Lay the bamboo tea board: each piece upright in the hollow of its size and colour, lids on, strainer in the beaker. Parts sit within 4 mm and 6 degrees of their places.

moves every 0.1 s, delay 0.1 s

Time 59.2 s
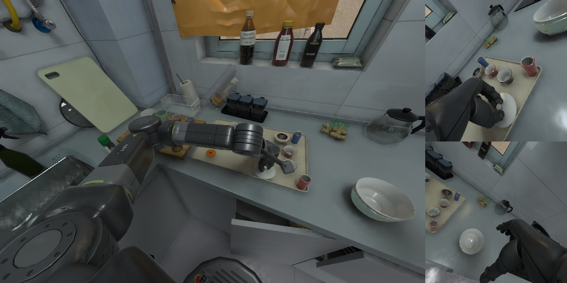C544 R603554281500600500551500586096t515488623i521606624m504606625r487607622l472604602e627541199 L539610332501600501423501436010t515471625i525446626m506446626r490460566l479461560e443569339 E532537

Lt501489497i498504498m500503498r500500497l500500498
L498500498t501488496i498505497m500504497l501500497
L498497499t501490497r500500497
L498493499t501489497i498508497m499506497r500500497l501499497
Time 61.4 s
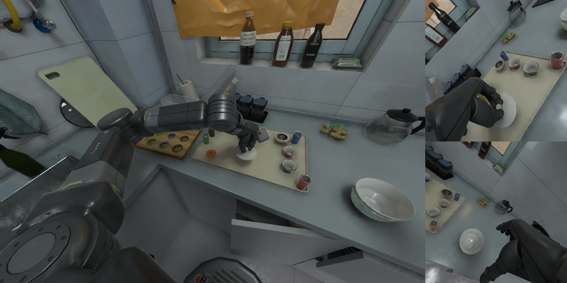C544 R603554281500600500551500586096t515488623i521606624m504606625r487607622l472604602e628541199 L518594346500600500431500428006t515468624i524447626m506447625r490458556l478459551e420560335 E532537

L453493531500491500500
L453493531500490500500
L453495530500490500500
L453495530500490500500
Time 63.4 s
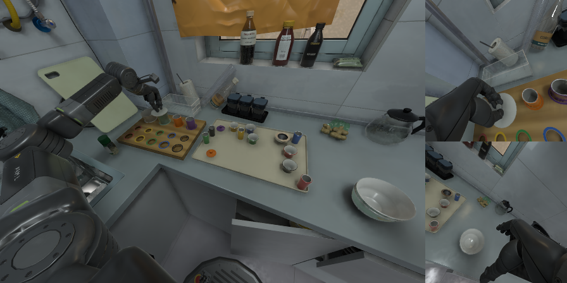C544 R603554281500600500551500586096t515488623i521606624m504606625r487607622l472604602e628541199 L421586410503600501496501400006t515468624i524447626m506447625r490458556l478459551e390553314 E532537

L455501529501492501500
L463504525501494501500
L472508518500495500500
L484510510
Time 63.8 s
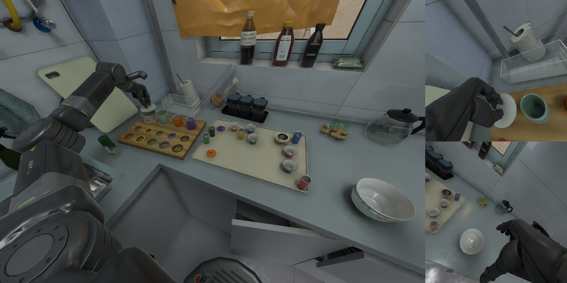C544 R603554281500600500551500586096t515488623i521606624m504606625r487607622l472604602e628541199 L404588421503600501506501400006t514468624i524447626m506447625r490457556l478458551e397554320 E532537

L494509504501499501500
L499506500
L501503499
hold
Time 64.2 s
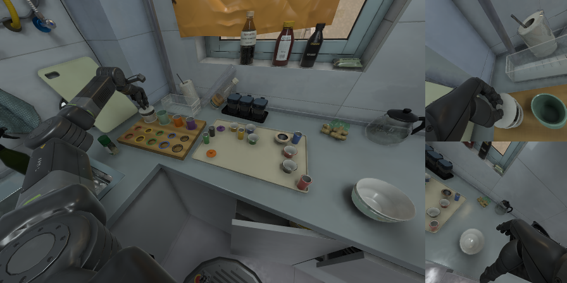C544 R603554281500600500551500586096t515488623i521606624m504606625r487607622l472604602e628541199 L401592423502600502508501400006t514468624i524447626m506447625r490457556l478459551e397555321 E532537

L501499499
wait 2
L500498498
hold
L500499498
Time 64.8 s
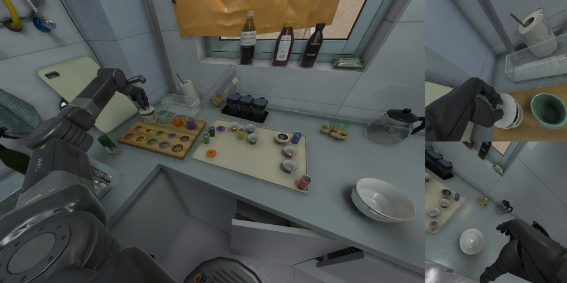C544 R603554281500600500551500586096t515488623i521606624m504606625r487607622l472604602e628541199 L401592423502600502508501400006t514468624i524447626m506447625r490457556l478458551e397555321 E532537

L501502498
L501505498
L501506498
L500505499
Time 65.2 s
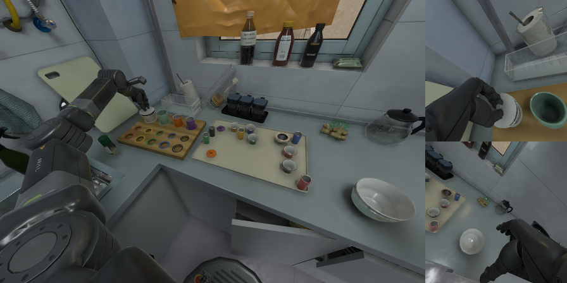C544 R603554281500600500551500586096t515488623i521606624m504606625r487607622l472604602e628541199 L401594423502600502508501400006t514468624i524447626m506447625r490457556l478459551e397556320 E532537

L500503499
L501501499t501492498i499504498m500503499
L501500499t500498500i500501500m500501500
L501500499t500501500i500499500m500499500
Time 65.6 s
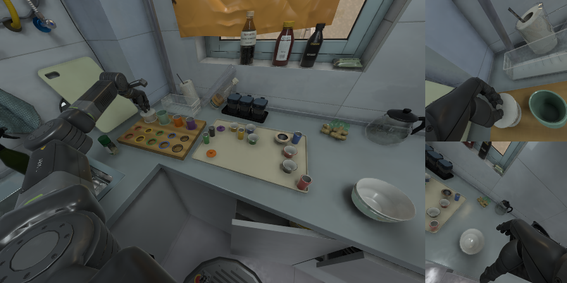C544 R603554281500600500551500586096t515488623i521606624m504606625r487607622l472604602e628541199 L401596423502600502508502400007t514468624i524447625m507447625r490457556l478458551e397556320 E532537

Lt500501500i500499500m500499500
Lt500502500i500498500m500498500
Lt500502500i500497500m500497500
Lt500506500i501490500m500490500r500501502l500501501
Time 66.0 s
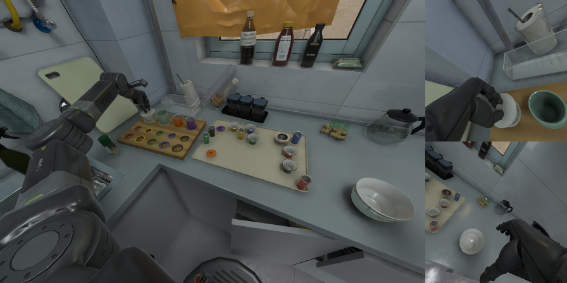C544 R603554281500600500551500586096t515488623i521606624m504606625r487607622l472604602e628541200 L401596423502600502508502400010t514470624i524445626m507445625r490457556l478458551e397556320 E532537

Lt501511500i501483500m500484500r500502503
Lt501512499i499487499m500489500r500503504l501502505
Lt501509500i499495500r500501506l501501504
Lt501505500
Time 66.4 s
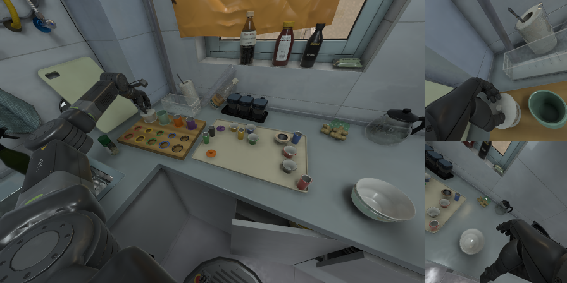C544 R603554281500600500551500586096t515488623i521606624m504606625r487607622l472604602e628541199 L401596423502600502508501400036t515481624i524430625m507431625r490460560l479461555e397556320 E532537

L500493498t500500501i500499500r500500505l500500504
L501487498t500496500i500501500
L508482496500501499500t500490499i500502499m500502499r500500501l500500501
L517482493500502500500t500488498i500504499m500504499r500500498l501500498
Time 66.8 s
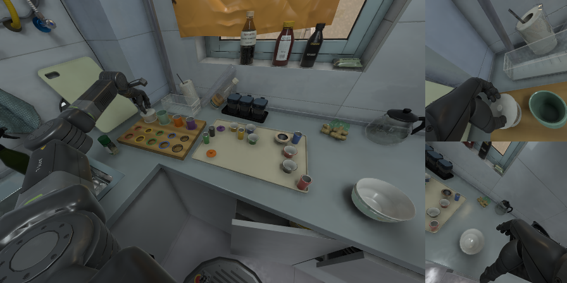C544 R603554281500600500551500586096t515488623i521606624m504606625r487607622l472604602e628541199 L401593423502600502508501400035t515481624i524431625m507431625r490460566l478461559e397556320 E532537

L531485488500504500500t500496500i500499500m500499500l501500498
L544489484500505500500t500511501i500488501m500488501r500500499l500500501
L551494482500506500500t500521501i500480501m500480501r500500502
L553496481500507500500t500519500i500482500m500482500e498497499
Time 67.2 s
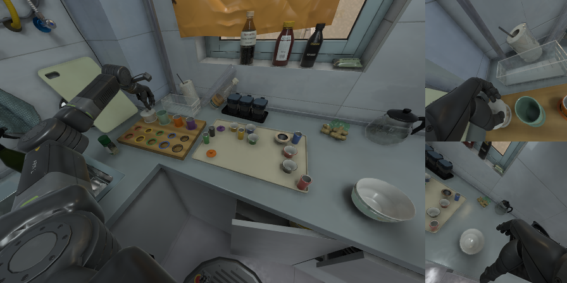C544 R603554281500600500551500586096t515488623i521606624m504606625r487607622l472604602e628541199 L416588418503600502502501400041t515480624i524425625m507425625r490460564l479461558e394555318 E532537

L555498481500508500500m500490500l500500501
L555498481500508500500t500505500
L554500481500508500500
L553500481500509500500
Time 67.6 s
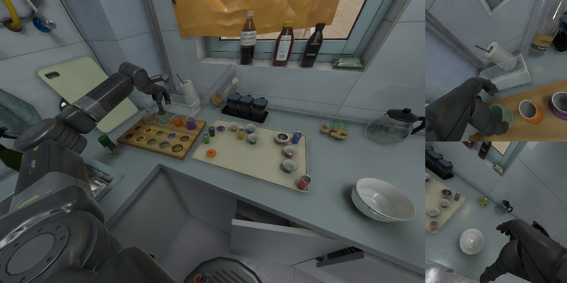C544 R603554281500600500551500586096t515488623i521606624m504606625r487607622l472604602e628541199 L438588411502600502491502400070t515496624i524411625m507411625r490460566l478461559e396555319 E532537

L553500481499509500500
L554500481499509500500
L555501480500509500500e516500513
L554501480500509500500
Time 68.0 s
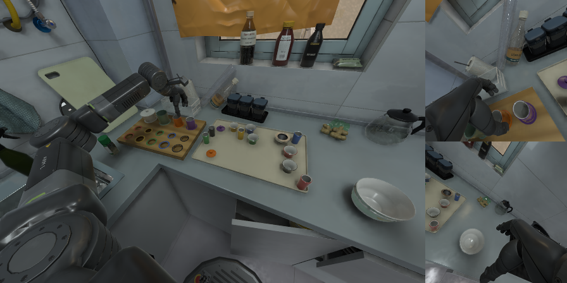C544 R603554281500600500551500586096t515488623i521606624m504606625r487607622l472604602e628541199 L460589404502600501478501402070t515496624i524411625m507411625r490460566l478461559e401556324 E532537

L554500481500509500500
L553500481500510500500
L553501481500510500500
L554501481500510500500
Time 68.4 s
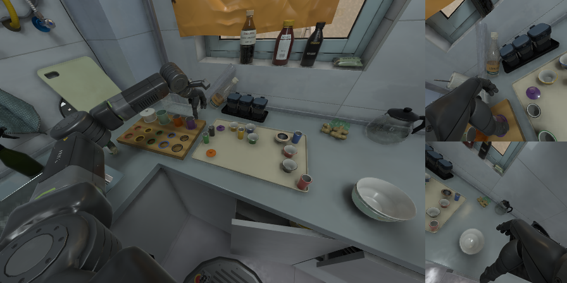C545 R603554281500600500551500586096t515488623i521606624m504606625r487607622l472604602e628541199 L482589396501600501465501406070t515496624i524411625m507411625r490460566l478461559e410557330 E532537

L553501482500509500500
L553502481500509500500e532500514
L553502481500509500500
L553500481500509500500
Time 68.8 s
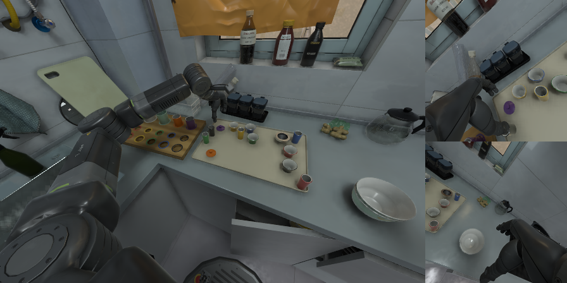C545 R603554281500600500551500586096t515488623i521606624m504606625r487607622l472604602e627541199 L505591389501600500453501412070t515496624i524411625m507411625r490460566l478461559e423558336 E532537

L552501481500509500500
L553501481500509500500
L554502481500508500500e543499507
L553502482500508500500
